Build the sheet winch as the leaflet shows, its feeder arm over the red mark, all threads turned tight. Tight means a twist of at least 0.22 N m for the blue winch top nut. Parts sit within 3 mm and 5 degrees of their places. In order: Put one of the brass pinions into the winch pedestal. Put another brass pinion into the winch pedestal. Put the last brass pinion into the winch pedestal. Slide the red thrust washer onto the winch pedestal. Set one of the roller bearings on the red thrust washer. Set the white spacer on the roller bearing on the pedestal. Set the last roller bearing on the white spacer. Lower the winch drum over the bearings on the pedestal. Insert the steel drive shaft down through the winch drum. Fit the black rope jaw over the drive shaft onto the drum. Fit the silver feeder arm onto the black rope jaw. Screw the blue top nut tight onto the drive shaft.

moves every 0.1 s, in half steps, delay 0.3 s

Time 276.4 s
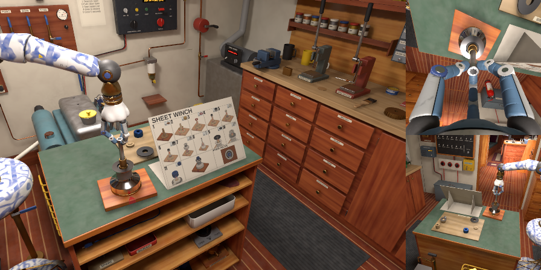C532 R429639459500600501595500530017t500483646i514508646m485508646e345555439

R498542498t499514493
R496526498t499514494i490493495m514489492
R496514496t499507497i495497498m507494497
Rt500500499i499500500m500500501
Rt500499500i501500500m499500500
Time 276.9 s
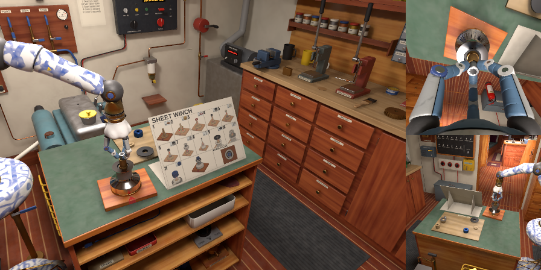C532 R429655459500600501595500530017t500483646i514508646m485508646e350558441

R498502498t500499500i501501500m499501500
Rt500498500i502501500m498501499
Rt500497499i503502499m497501499
hold
Rt500498500i502501500m498501500
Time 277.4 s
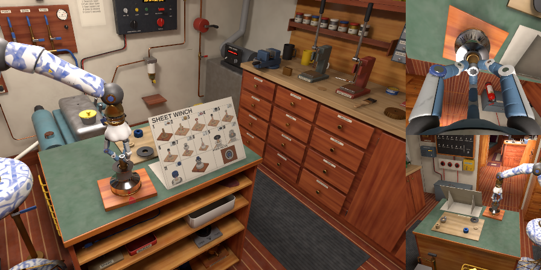C532 R429656459500600501595499530022t500481647i516509647m484509647e350558441

Ri501501501
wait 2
R496492498m500501500
R496482498
R494474498
R488472500
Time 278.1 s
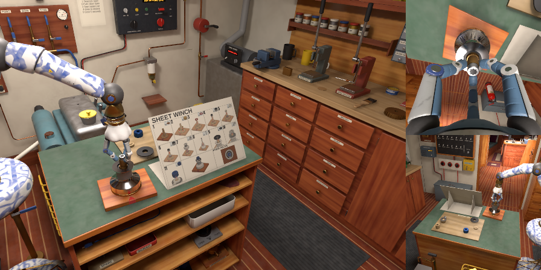C532 R429656459500600501595499530028t500478646i519511647m481510646e350558441

R474472503
R459470512t500497500i503502500m497502500
R451464528t500491500i508505500m492504500
R452460548t500486500i512507500m488507500
R467464571t500483500i515509500m485508500
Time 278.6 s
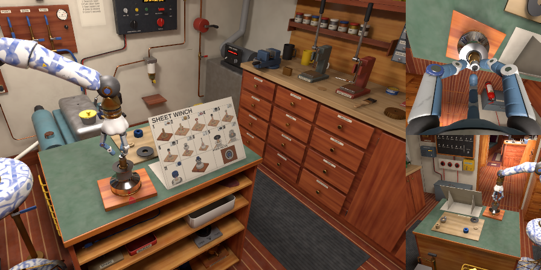C532 R426649460501600501595499530029t500478646i519511647m481511646e346556440

R484470589t500483500i516509500m484509500
R504484600t500483500i516509500m484509500
R518498605t500489500
R530512601
R536524597
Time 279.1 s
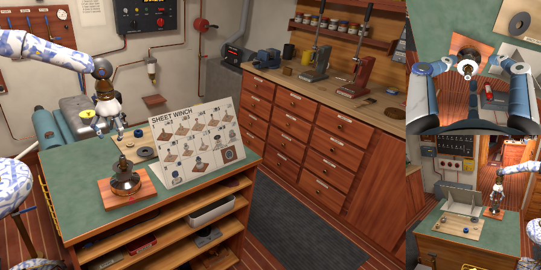C532 R418640477501600500595499530070t500456646i537521647m463521647e339552443

R538538592502500500500
R539552584
R533574571500500502500
R522592557498500504500
R514608541
